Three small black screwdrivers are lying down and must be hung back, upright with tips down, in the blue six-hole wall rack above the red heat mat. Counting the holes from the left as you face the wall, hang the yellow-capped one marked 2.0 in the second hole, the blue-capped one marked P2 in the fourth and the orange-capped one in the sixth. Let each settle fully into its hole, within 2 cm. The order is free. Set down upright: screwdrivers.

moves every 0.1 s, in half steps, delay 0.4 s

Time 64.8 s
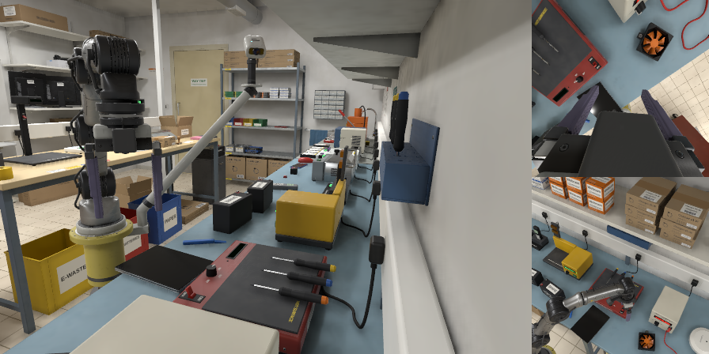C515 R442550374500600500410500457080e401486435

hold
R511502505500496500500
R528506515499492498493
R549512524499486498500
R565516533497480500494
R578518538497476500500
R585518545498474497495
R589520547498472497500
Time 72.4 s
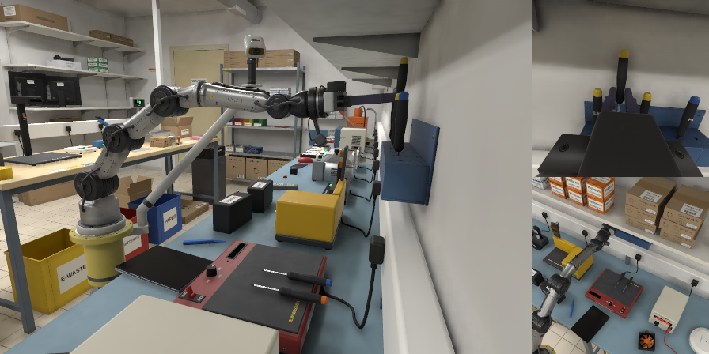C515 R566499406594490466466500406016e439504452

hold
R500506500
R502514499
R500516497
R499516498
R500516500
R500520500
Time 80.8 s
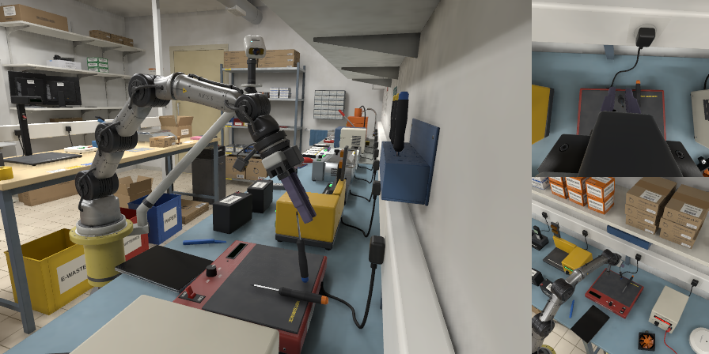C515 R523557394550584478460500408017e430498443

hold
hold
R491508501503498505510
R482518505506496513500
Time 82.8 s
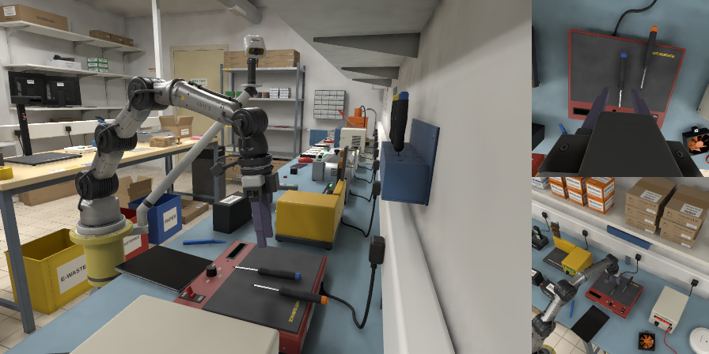C515 R500576400513599496472500404040e430500440

hold
hold
R503518500
R504536499
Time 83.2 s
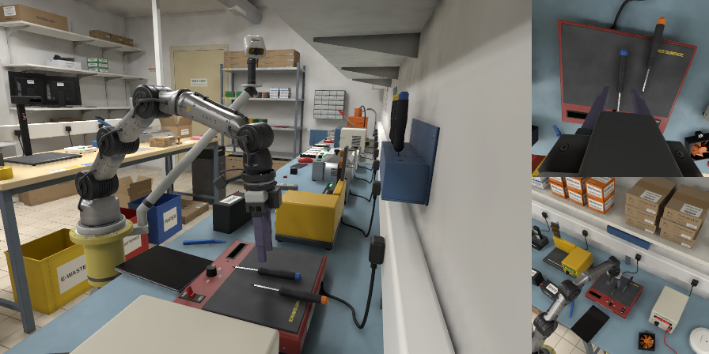C515 R500582399510599498474500404040e434504438

R503544498
R505540497
R503530498
R502520499
hold
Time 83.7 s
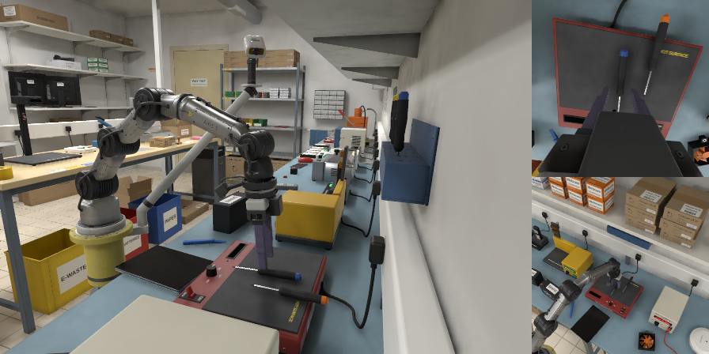C515 R501586399510599498474500404040e435506437

R500504500
R500500500498500501460
hold
hold
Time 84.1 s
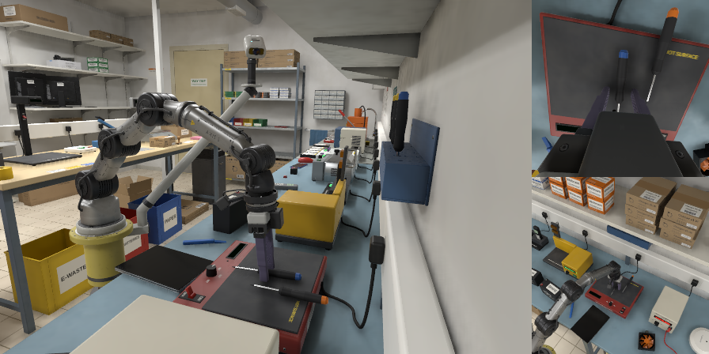C515 R502593398510599498474500404040e436508436

hold
hold
hold
hold
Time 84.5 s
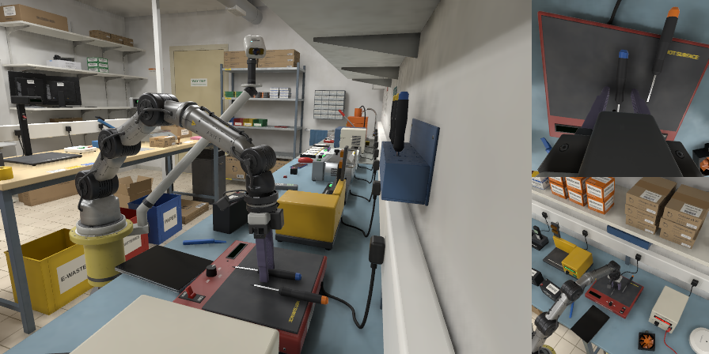C515 R502593398510600497474500404040e437509436

hold
hold
hold
hold
hold
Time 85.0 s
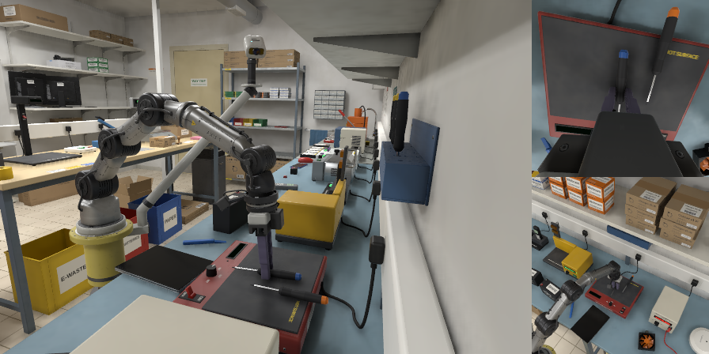C515 R502593398510599497474500404016e437509437

R503480500500500493500
R504456499497500485500
R509430499492500479500
R513414498492502474500
R522406497493504469500
R529408497491508467500
R532410497489510466500
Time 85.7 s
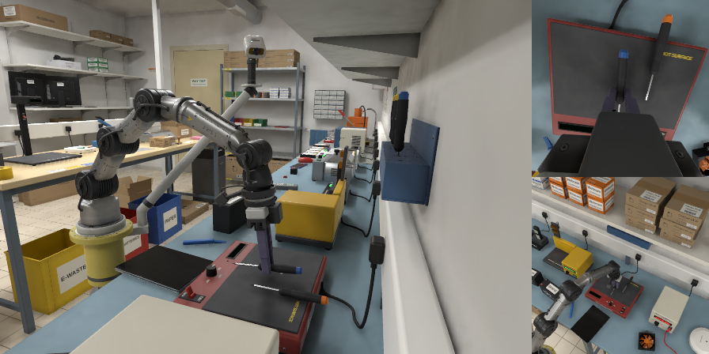C515 R502589398515599496473500404016e434505438

R533414499489512466500
R535418495489514466500
R535420495487514468500
R538420495485512469500
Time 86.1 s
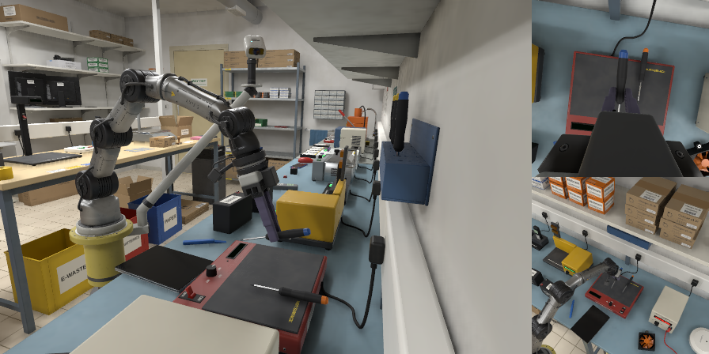C515 R507569397536592489470500405016e424494443

R539418497485510469500
R539416497484508467500
R538416495483506465500
R539416497483504465500
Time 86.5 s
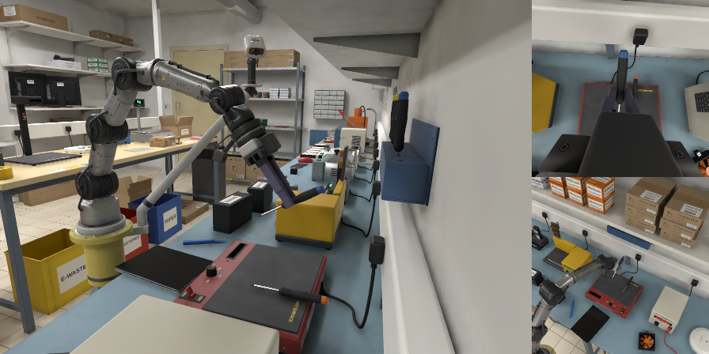C515 R514551397556579476461500408016e418488449

R539416497484500467500
R543418495484498467500
R548422491483498465500
R554430489483498465500
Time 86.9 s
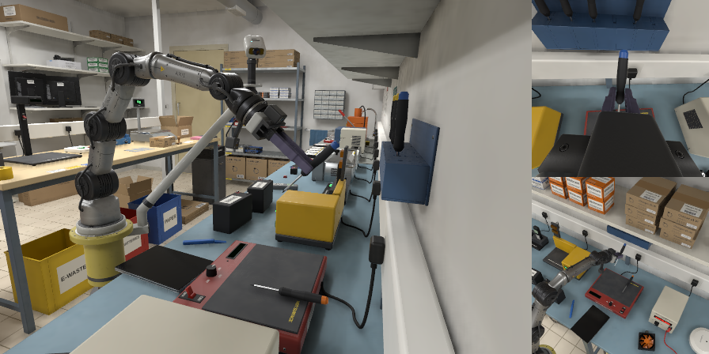C515 R523532396572559463455500411016e414485453

R558438486481498467500
R567448477483500468500
R571458472484500467500
R570470471487498470500
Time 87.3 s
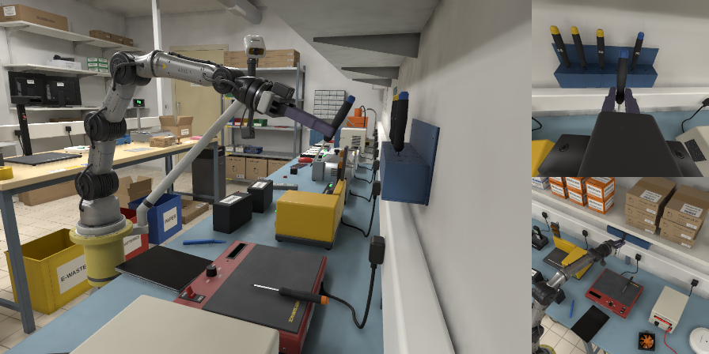C515 R533514394584534458455500411016e415485454

R564484472487498475500
R549492476492500481500
R533496484495500489500
R514496492497500495500
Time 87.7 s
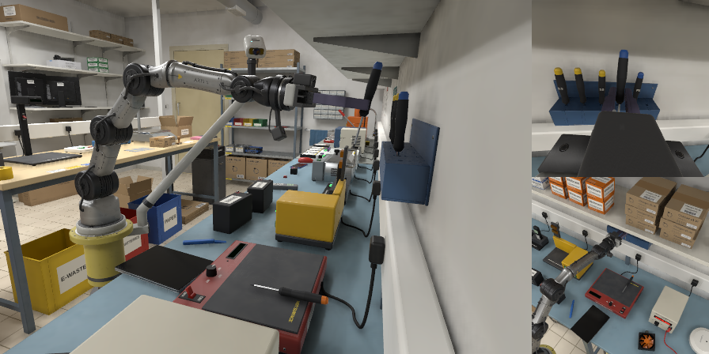C515 R547502390589507456456500410016e426493450

R503500498499500498500
hold
hold
hold
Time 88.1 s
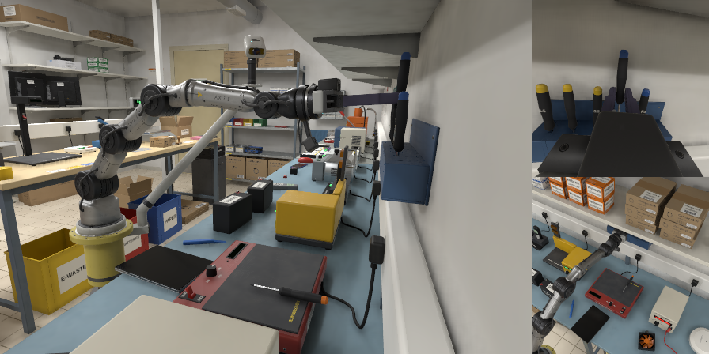C515 R558500385590492456456500410016e437504444

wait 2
R500508500
R502514499502500499500
R502518499
R500520500
R500524500
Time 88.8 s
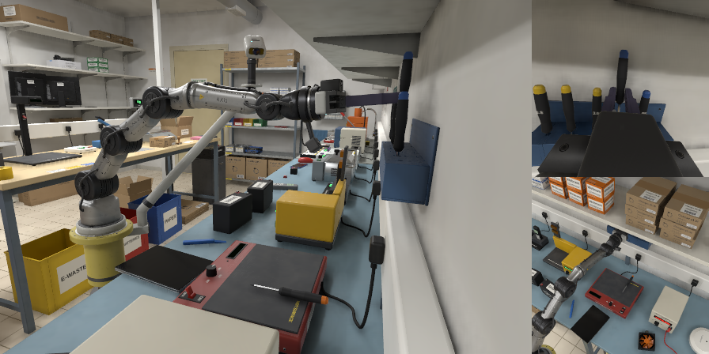C515 R559500384590491457456500410016e437505444

R500532500
R500542500
R500544500
R500540500
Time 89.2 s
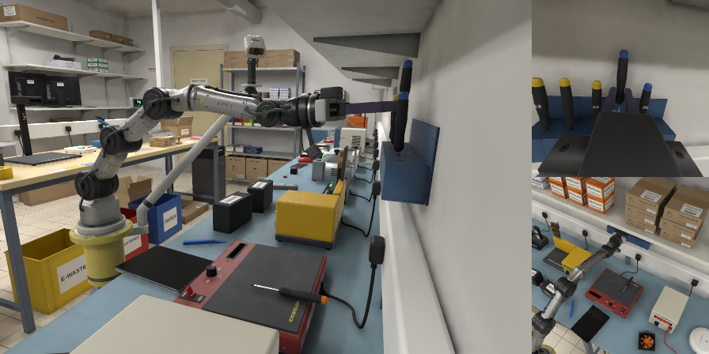C515 R559504384590491456456501410016e437505444

R500530500
R500514500
hold
hold
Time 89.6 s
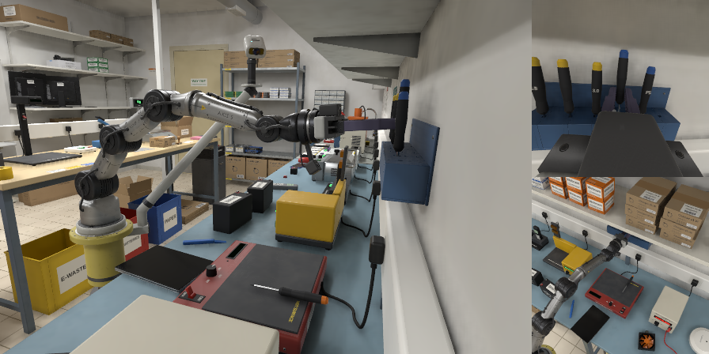C515 R559512384590491456456501410016e438507443

R500500500500500500516
hold
hold
hold
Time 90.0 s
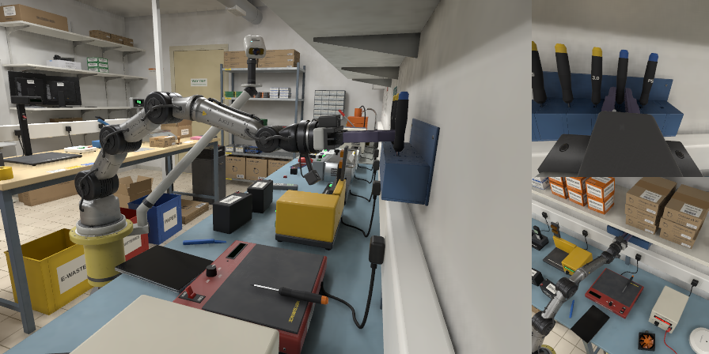C515 R559516384590491456456501410016e438508443

hold
hold
R483502507503500505500
R463506516506500513500
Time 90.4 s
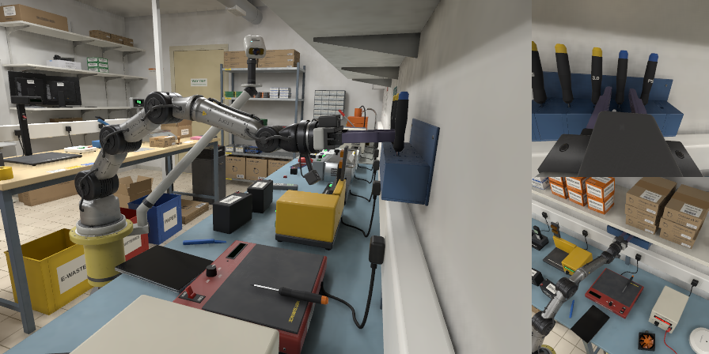C515 R559516384590491456456501410032e438508443

R446506523508500519500
R435516526512502524500
R436526520515502528500
R442536511516502533503
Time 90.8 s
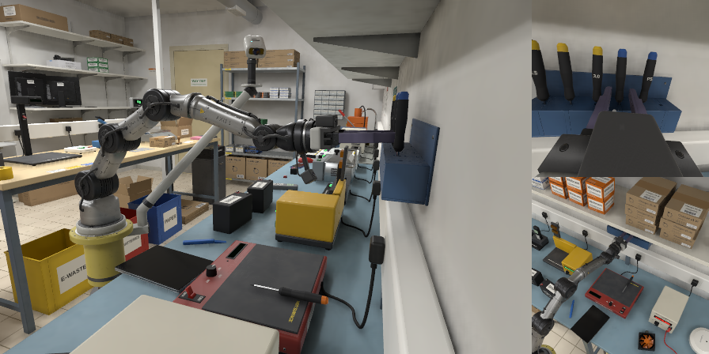C515 R556516385590494456456501410032e437506444

R447546501516504533500
R453552496516504533500
R460554492517504532500
R464556486517504532500
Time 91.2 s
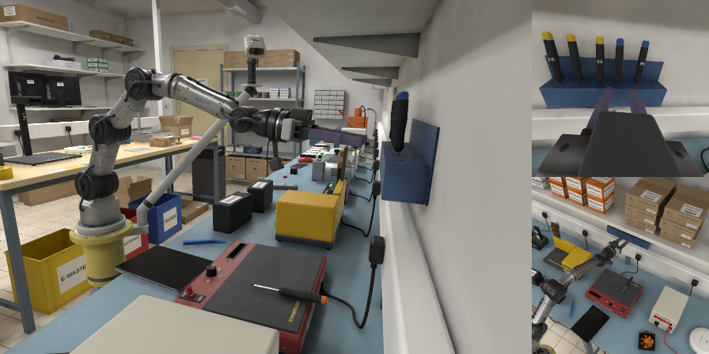C515 R543521390588515456455501411034e425494449

R465560485517502532500
R467562484517500532503
R467560484516498533500
R467562484516498533500
